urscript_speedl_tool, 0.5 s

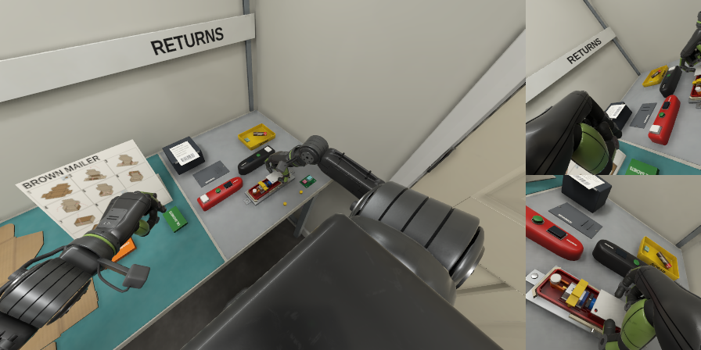R 46 555 430, -9 99 -9, -63 1 77, 22, tips 16 21 107, 17 71 108, 7 45 64, -10 42 57, -22 42 51. L -252 413 215, 6 88 48, -8 48 -87, 0, tips 21 -44 80, 17 -47 124, 6 -44 74, -10 -40 66, -22 -38 60. Base. Head -39 52. Camera 593, 0 78 62, 100 0 0

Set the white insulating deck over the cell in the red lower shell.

speedl(in_tool([-0.002, -0.001, 0.018, 0.00, 0.00, 0.00]), a=5) # right
rq_move(236) # right
set_thumb([0.000, 0.000, 0.000]) # right
set_index([0.000, 0.000, 0.000]) # right
set_middle([0.000, 0.000, 0.000]) # right
set_ring([0.000, 0.000, 0.000]) # right
set_little([0.000, 0.000, 0.000]) # right
speedl(in_tool([0.000, 0.000, 0.000, 0.00, 0.00, 0.00]), a=5) # left
rq_move(255) # left
set_thumb([0.000, 0.000, 0.000]) # left
set_index([0.000, 0.000, 0.000]) # left
set_middle([0.000, 0.000, 0.000]) # left
set_ring([0.000, 0.000, 0.000]) # left
set_little([0.000, 0.000, 0.000]) # left
set_base([0.000, 0.000, 0.000])
set_head([0.00, 0.00])
